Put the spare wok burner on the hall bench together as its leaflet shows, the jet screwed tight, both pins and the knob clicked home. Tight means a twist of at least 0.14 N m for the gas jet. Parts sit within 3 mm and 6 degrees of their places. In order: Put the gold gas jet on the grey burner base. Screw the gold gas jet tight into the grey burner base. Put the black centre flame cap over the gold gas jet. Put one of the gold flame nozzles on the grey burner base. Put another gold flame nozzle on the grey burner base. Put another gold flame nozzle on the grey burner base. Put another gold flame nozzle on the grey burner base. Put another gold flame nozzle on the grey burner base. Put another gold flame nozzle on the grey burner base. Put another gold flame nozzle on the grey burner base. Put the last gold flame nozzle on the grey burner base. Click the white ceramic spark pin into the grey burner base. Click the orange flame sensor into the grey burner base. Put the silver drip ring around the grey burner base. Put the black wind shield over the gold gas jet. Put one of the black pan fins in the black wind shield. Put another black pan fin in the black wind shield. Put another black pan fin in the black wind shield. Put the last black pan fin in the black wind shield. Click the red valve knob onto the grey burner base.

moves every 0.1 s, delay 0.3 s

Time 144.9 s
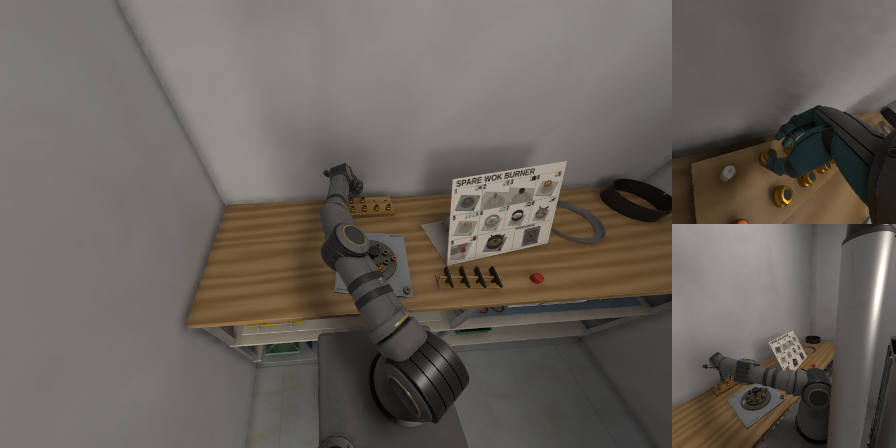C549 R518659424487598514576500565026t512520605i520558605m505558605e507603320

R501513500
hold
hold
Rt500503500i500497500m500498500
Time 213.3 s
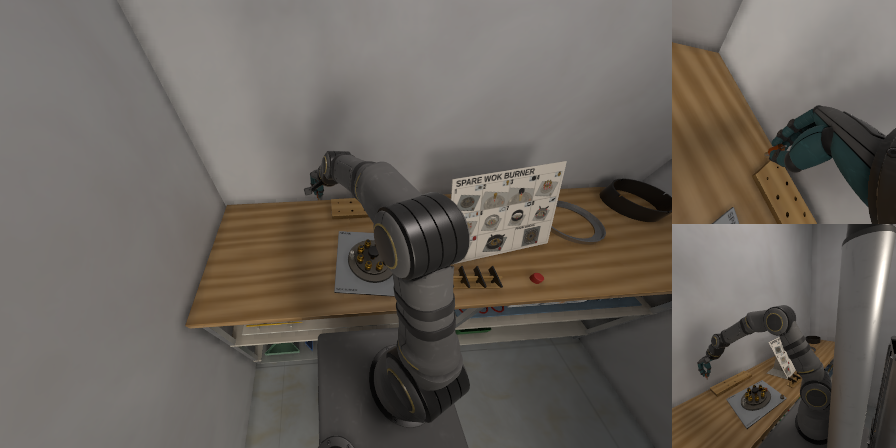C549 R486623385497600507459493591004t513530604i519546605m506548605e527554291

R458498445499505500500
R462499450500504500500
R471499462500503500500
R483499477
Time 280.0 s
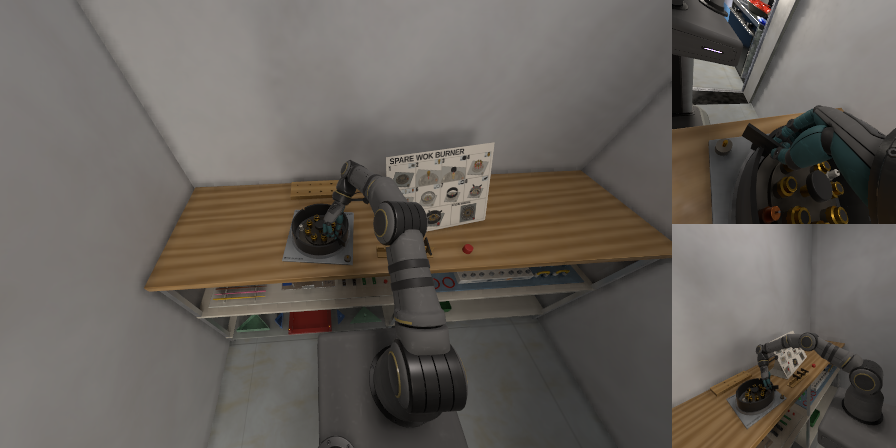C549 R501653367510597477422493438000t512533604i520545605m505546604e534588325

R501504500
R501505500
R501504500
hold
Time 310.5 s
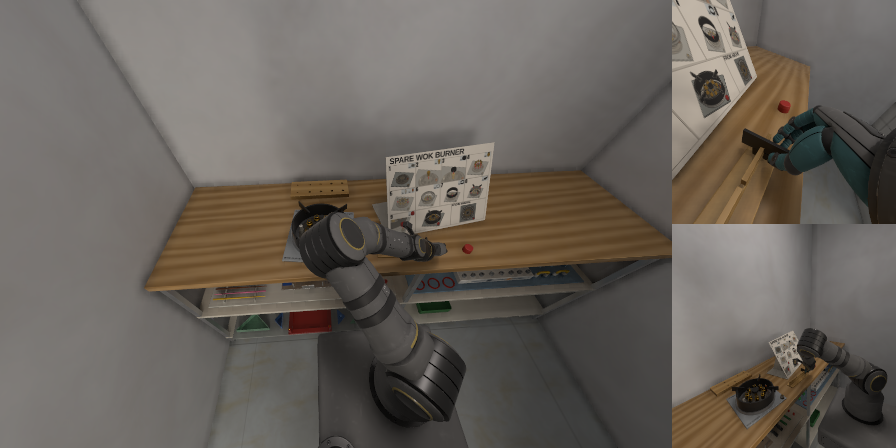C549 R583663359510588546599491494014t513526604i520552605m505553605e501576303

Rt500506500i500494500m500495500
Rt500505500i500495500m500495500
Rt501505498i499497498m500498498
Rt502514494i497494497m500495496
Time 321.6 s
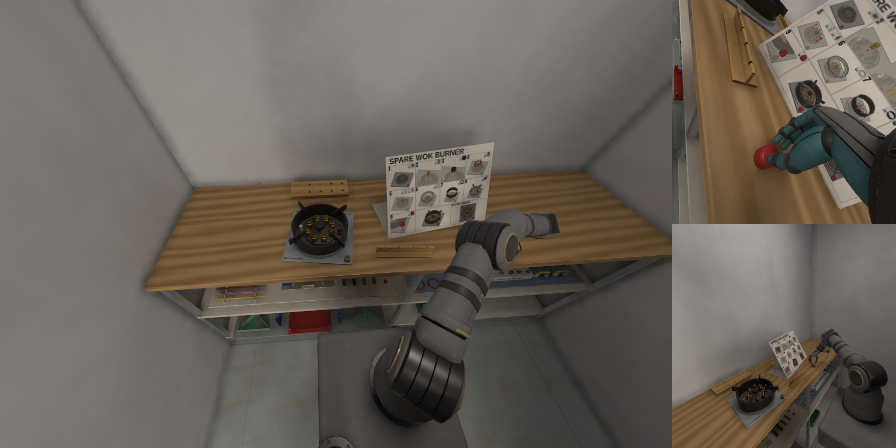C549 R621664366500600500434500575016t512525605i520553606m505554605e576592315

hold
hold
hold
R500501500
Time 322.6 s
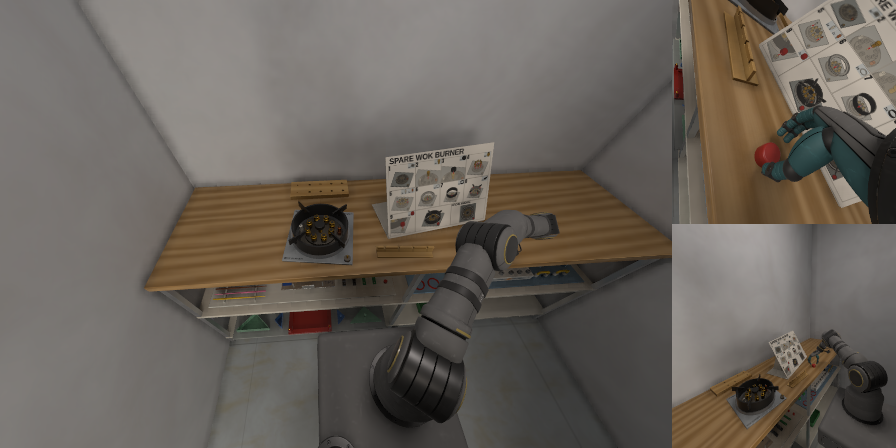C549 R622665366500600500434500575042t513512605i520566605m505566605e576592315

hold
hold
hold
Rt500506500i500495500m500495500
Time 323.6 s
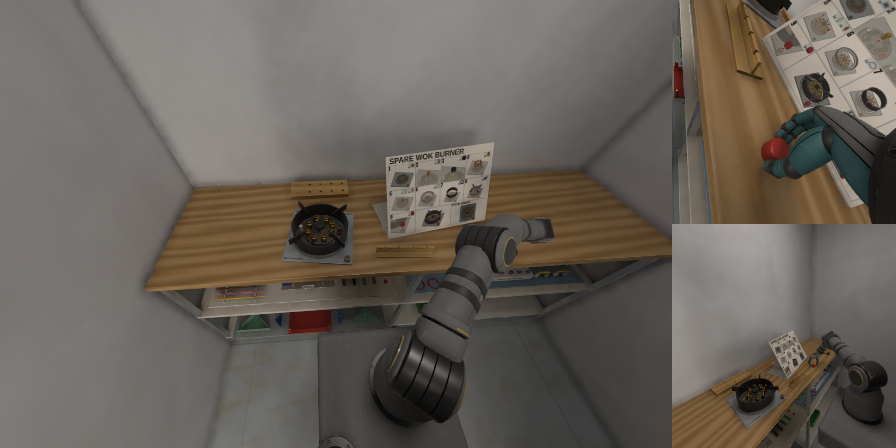C549 R622669366500600500434500575032t513517605i520562605m505562605e577595315

Rt501519495i499493498m500492497
Rt503530489i498487496m500487494
Rt504531487i498485495m500486494
R499492500500502500500t504532487i498484495m499484493
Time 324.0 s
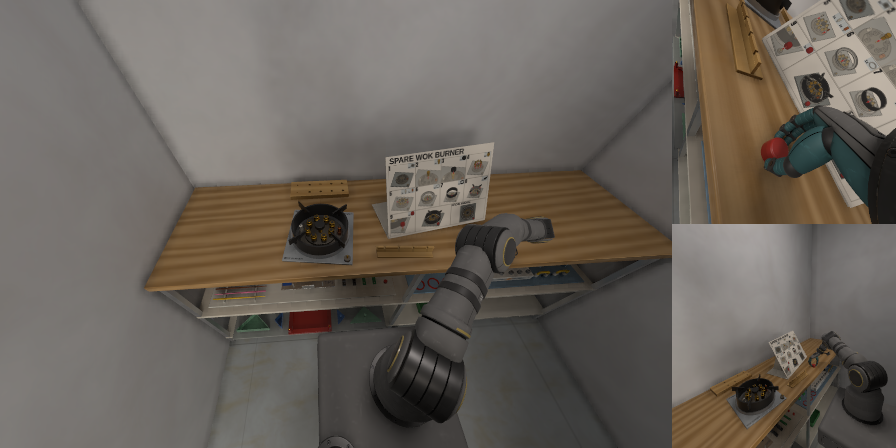C549 R622669366500600500434500575027t513519605i520558606m505558606e577595315

R498477500500504500500t503531487
R487464499500509500500i498483495
R469461497500513500500
R449468495500517500500
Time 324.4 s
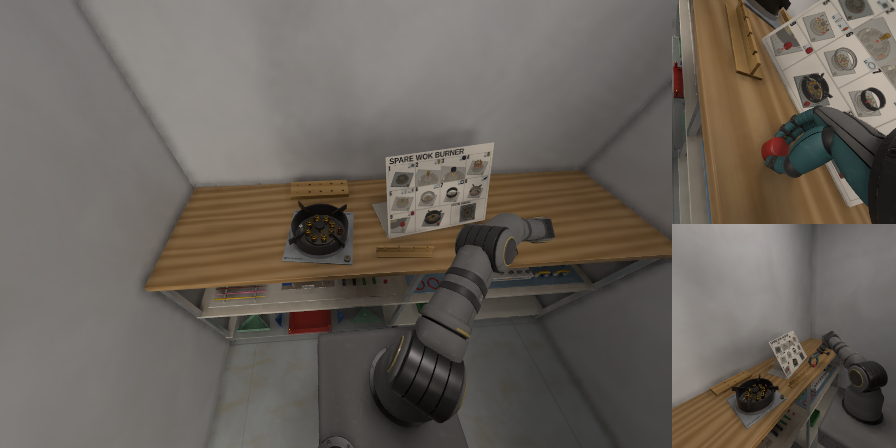C549 R622668366500600500435500576024t513522604i520558605m505558605e577595315

R435479493500520500500
R429488491500522500500
R426495490499524501500
R425498490499525501500
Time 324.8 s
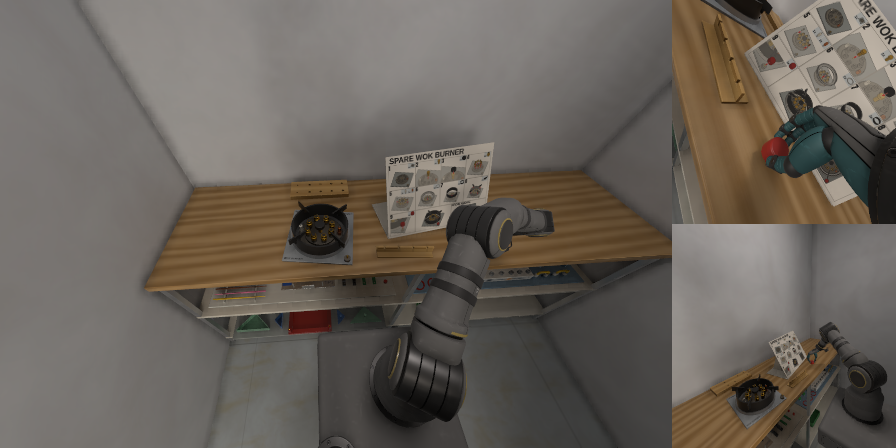C549 R612657365500600500447500585023t513522604i521557605m504558605e567581314

R425500490499526501500
R425500490499527501500
R426501490499528501500
R429501490499527500500
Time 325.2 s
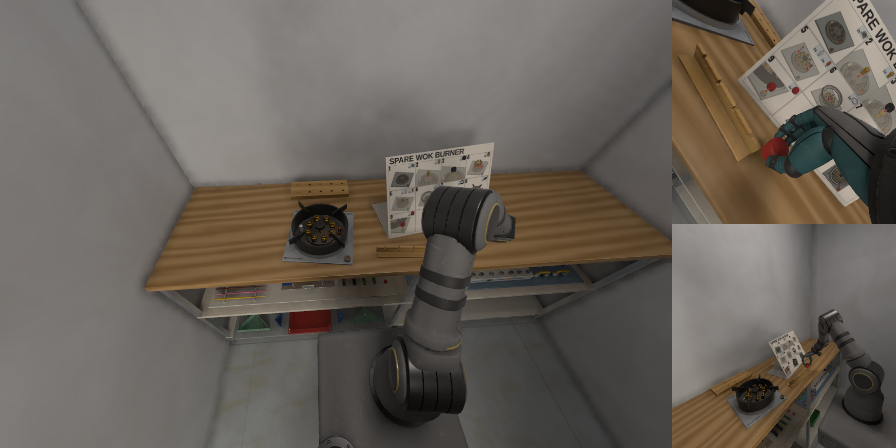C549 R589655363501600501471499596023t513522604i521557605m504558605e548563307

R433501491499525500500
R439500491500523500500
R446501491499520500500
R453502491498517500500
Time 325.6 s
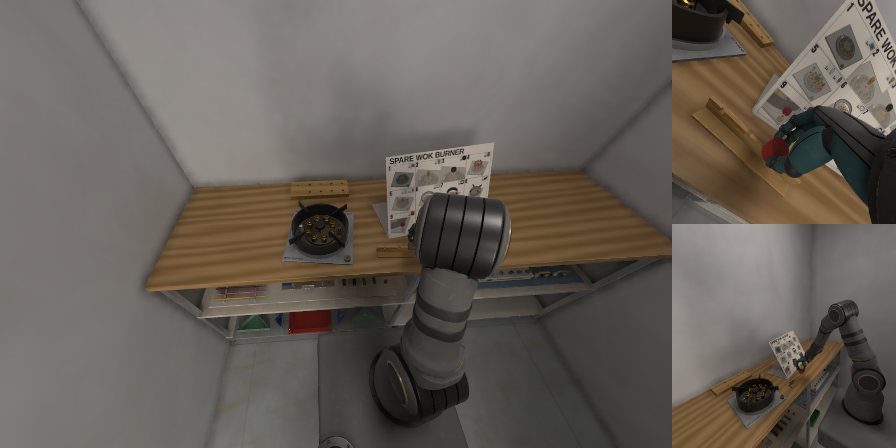C549 R565655360500600501502499600023t513522604i521557605m504558605e538552291

R457502492498515500500
R455500494499515500500
R445499494500517500500
R436499494501518500500
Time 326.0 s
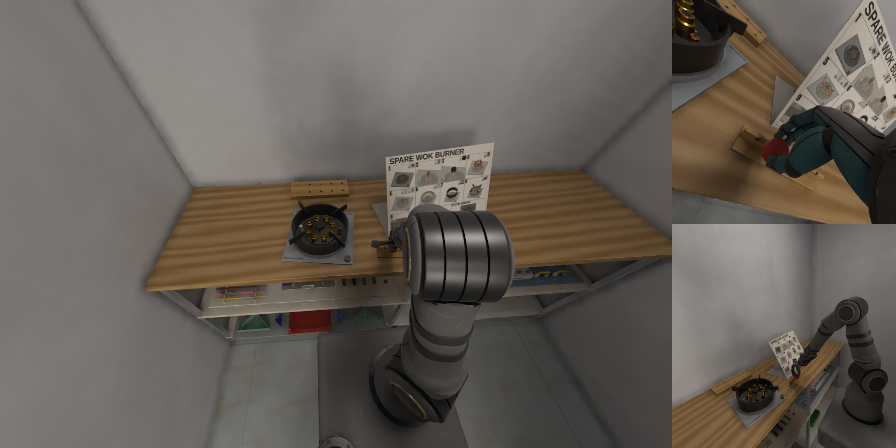C549 R548655357500600500524500597023t513522604i521557605m504558605e532550282

R430500493501518500500
R435504493501516500500
R451512494500512500500
R468517496500508500500
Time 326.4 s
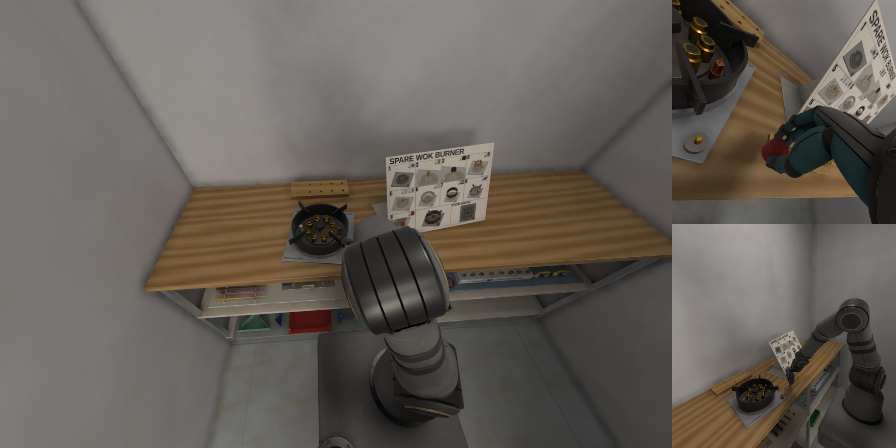C549 R530655355500600499542501591023t513522604i521557605m504558605e516552277

R484514498
R494508500
hold
hold
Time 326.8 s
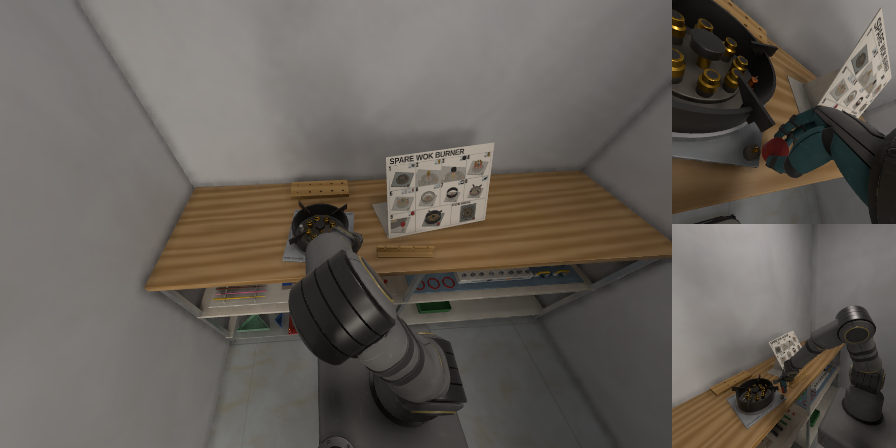C549 R515659353501600500554500584023t513522604i521557605m504558605e504558272

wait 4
R502500500
hold
hold
hold
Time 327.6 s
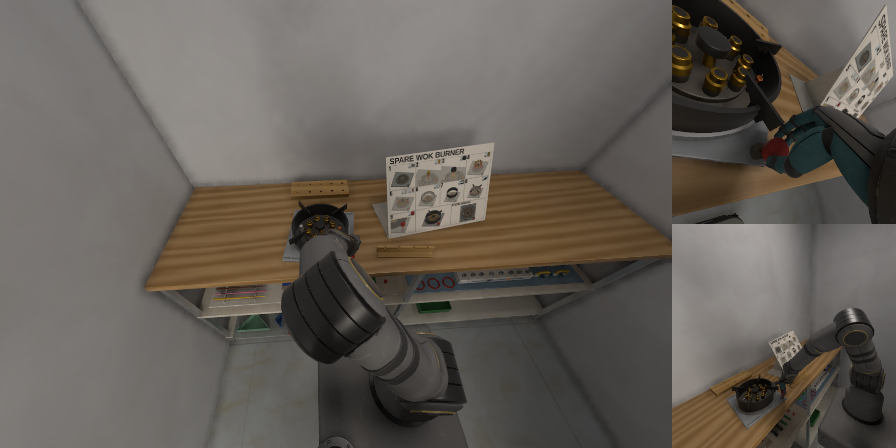C549 R514660353500600500555500584023t513522604i521557605m504558605e502559273

R498500503502500502500
R495500505504500503500i497483494m501484493
R495501505
R497501503502500502500
R500502502
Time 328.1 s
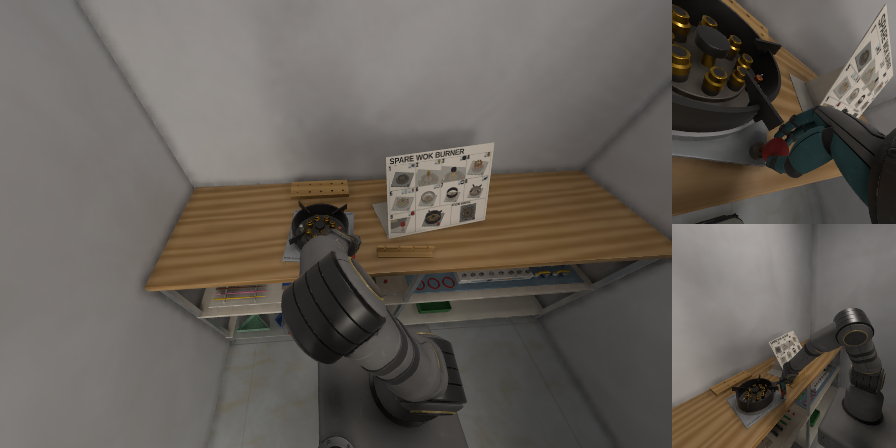C549 R514660353500600500555500584023t513522604i521557605m504558605e502559273

R501503501
R501508501
R501512500
R501512500
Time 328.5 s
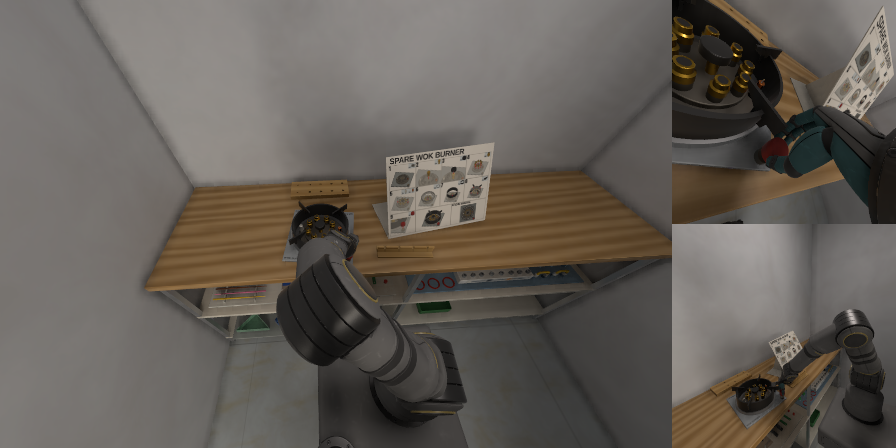C549 R512661355497600503555499584023t513522604i521557605m505558605e501560273

hold
hold
hold
R501506500
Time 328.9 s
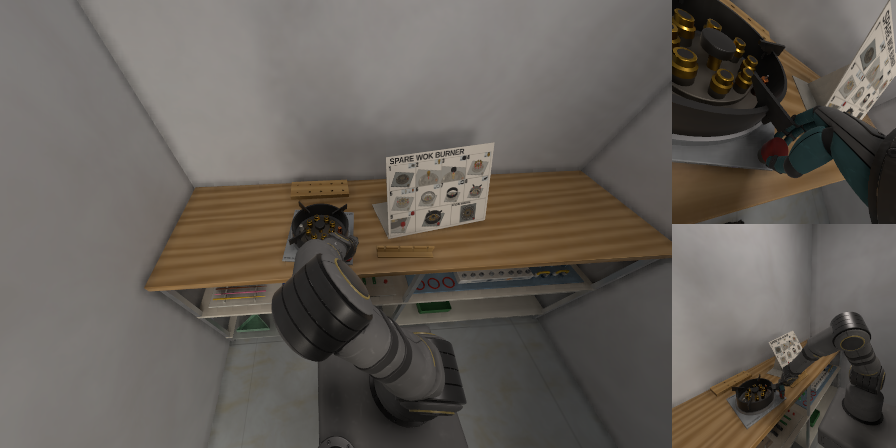C549 R512664355497600503555499584023t513522604i521557605m505558605e499562274

R501510500
R501513500
R501515500i497485495m499484494
R501513500
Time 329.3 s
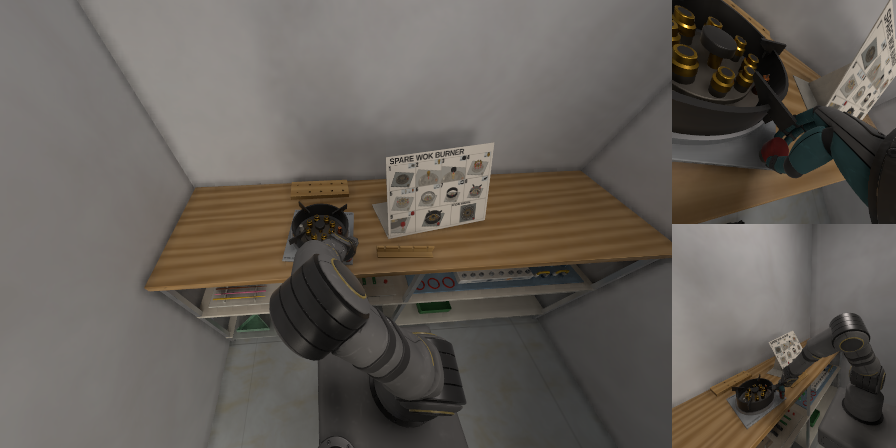C549 R512664355497600504555498584024t512521604i521557605m505558605e498563274

hold
hold
hold
R501504500
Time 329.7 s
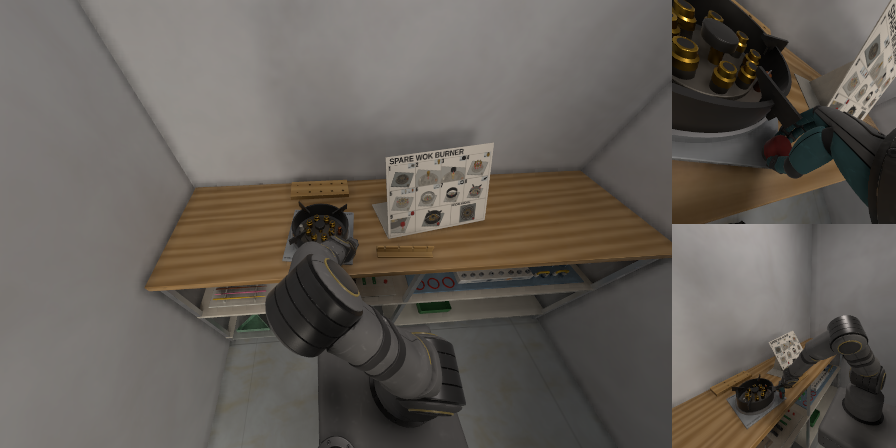C549 R512666355497600504555498583022t512522604i520557605m504556604e496564276

R501501501
R501498501
R501495501
hold
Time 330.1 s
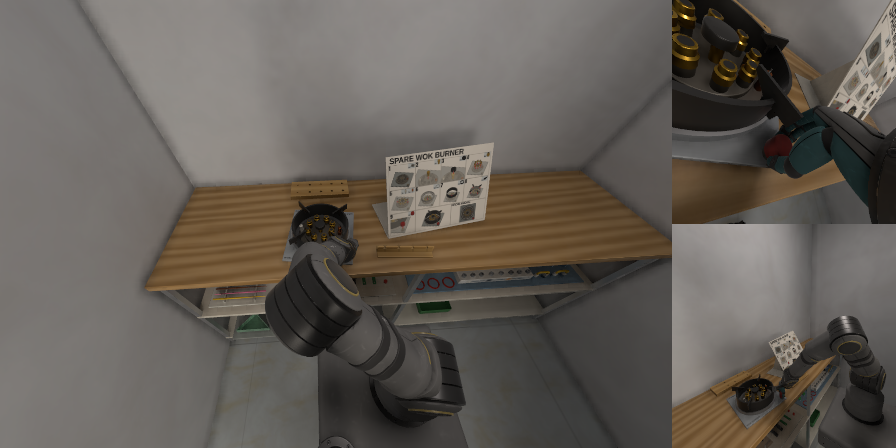C549 R512667355497600504555498584022t512522604i520557605m504556604e496564276

Rt503527489i498486496m500487494
Rt504529488i498485495m500486493
Rt504530487i498484495
hold
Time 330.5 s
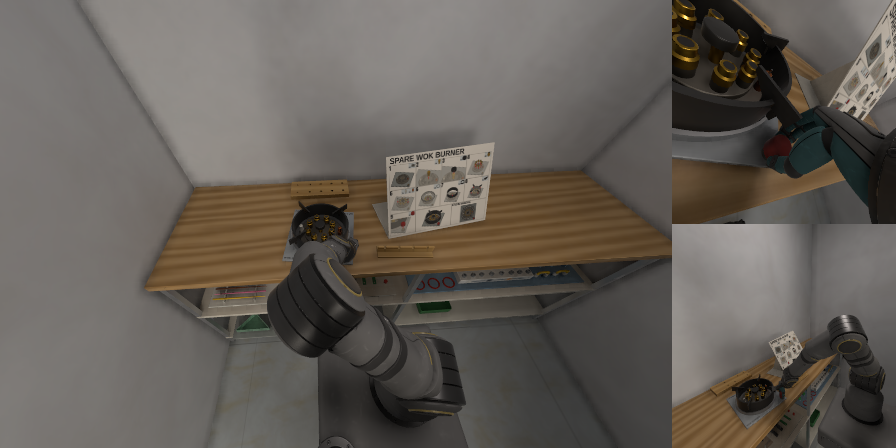C549 R513666354497600503555499584022t512522604i520557605m504556605e497564275

hold
Rt502516495i499492498m501493497
Rt500501500i499500500m500500501
Rt500499500i500501500m500501500
R500497500t500499500i500502500m499502500
Rt500499499i500502499m500502499
Rt500499500i500503500m500503500
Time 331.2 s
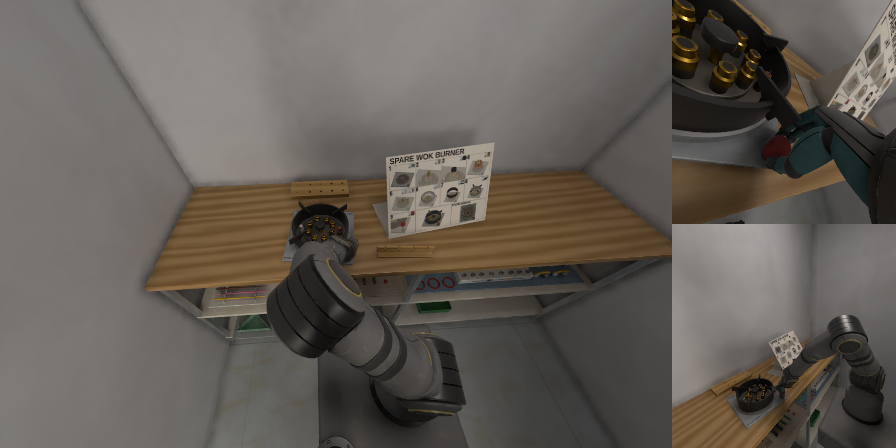C549 R513666355497600503555499584024t512521604i520558605m504556605e497564275

Rt501492500i500509500m501509500
Rt501492500
Rt501495500i500504500
Rm501502500
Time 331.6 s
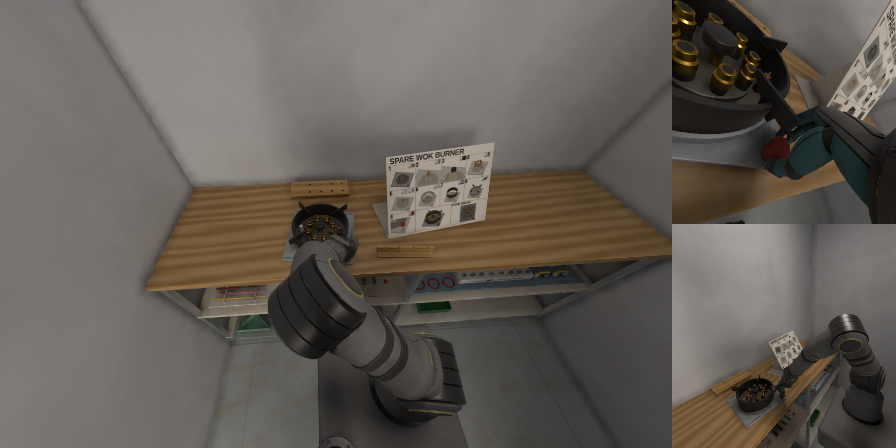C549 R512665355497600503555499584029t512518604i520561605m504559605e498563275

Ri500499500
hold
R501491501500498500500
R501475501500495500500
R501456500500490500500
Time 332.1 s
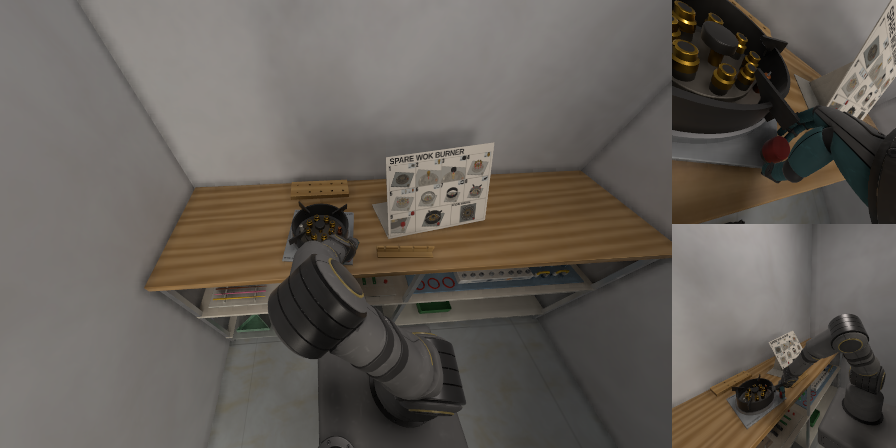C549 R512665355497600503555499584043t513512604i520567605m505567606e498563275

R500440499500484501500
R501438497500482500500
R501447493500483500500
R501459489499486499500e544485473
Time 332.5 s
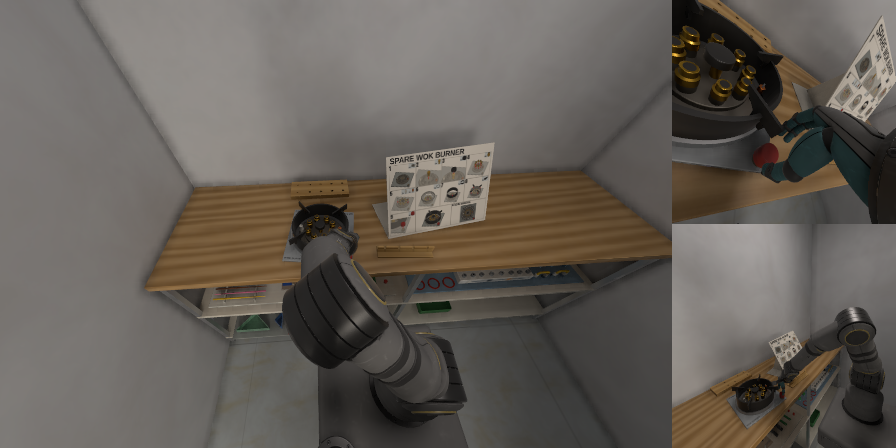C549 R512656355497600503549498587043t513512604i520567605m505567606e503559272

R500466487499488500500e526494469
R498473481499490500500e511501462
R497480475500491500500e504505459
R497488478e501505467
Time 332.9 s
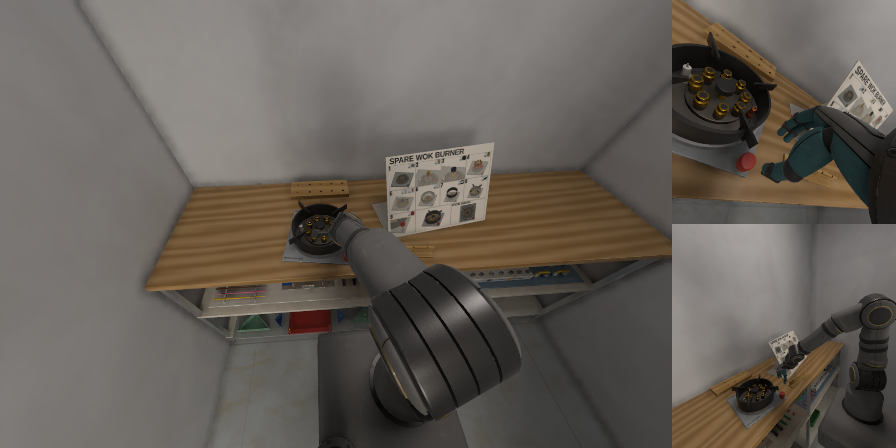C549 R512639353497600503532498595043t513512604i520567605m505567606e522549263

Re501503481
hold
R500499500
hold
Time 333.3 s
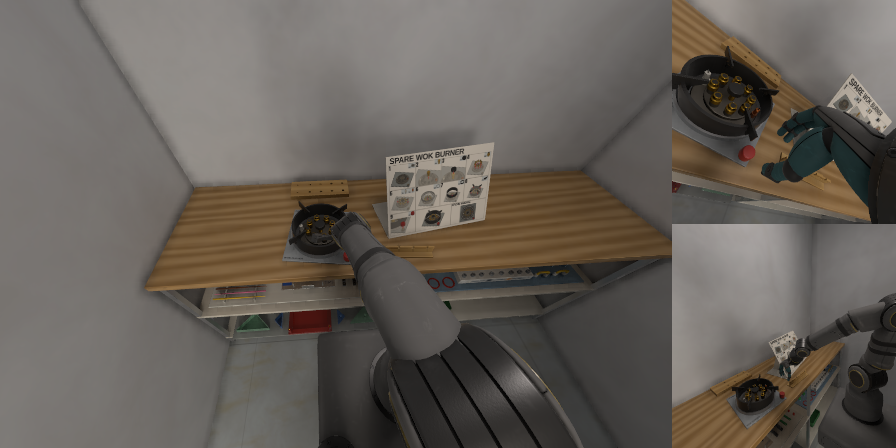C549 R511633346496600503524498597043t513512604i520567605m505567606e525550251

hold
hold
hold
hold
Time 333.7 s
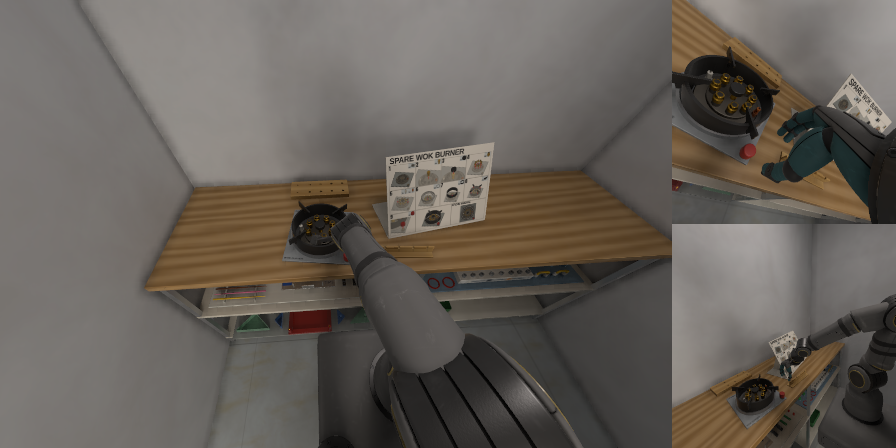C549 R511633345496600503523498597043t513512604i520567605m505567606e525550250

hold
hold
hold
hold
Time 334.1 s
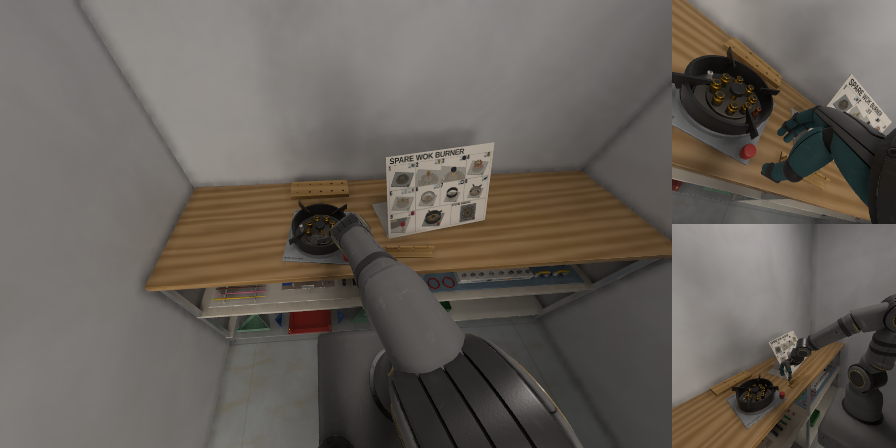C549 R511633345496600503523498597043t513512604i520567605m505567606e525550250

done
